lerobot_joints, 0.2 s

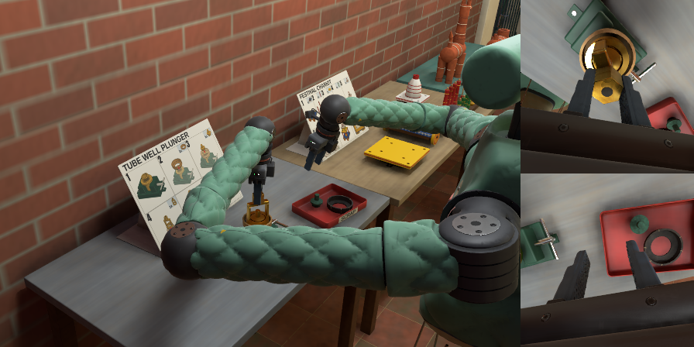R joints 43 68 -40 133 -115 98 67, 610 -371 202, 29 -7 -96, -24 -97 0, 45. L joints 79 15 -82 100 80 -97 105, 691 -147 172, 0 0 -100, 36 -93 0, 29. Torso joints 683. Camera 80 1105 1008, 38 -79 -48, -89 -45 2
{"right_j1.pos": 42.6, "right_j2.pos": 68.2, "right_j3.pos": -39.6, "right_j4.pos": 133.2, "right_j5.pos": -115.2, "right_j6.pos": 98.2, "right_j7.pos": 67.0, "right_grip.pos": 41, "left_j1.pos": 78.7, "left_j2.pos": 15.0, "left_j3.pos": -81.9, "left_j4.pos": 100.5, "left_j5.pos": 79.5, "left_j6.pos": -96.7, "left_j7.pos": 104.9, "left_grip.pos": 26, "t1.pos": 682.9}

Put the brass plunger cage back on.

{"right_j1.pos": 42.6, "right_j2.pos": 68.2, "right_j3.pos": -39.5, "right_j4.pos": 133.3, "right_j5.pos": -115.2, "right_j6.pos": 98.2, "right_j7.pos": 67.0, "right_grip.pos": 41, "left_j1.pos": 79.7, "left_j2.pos": 15.1, "left_j3.pos": -83.0, "left_j4.pos": 100.5, "left_j5.pos": 80.4, "left_j6.pos": -95.7, "left_j7.pos": 78.7, "left_grip.pos": 0, "t1.pos": 683.0}
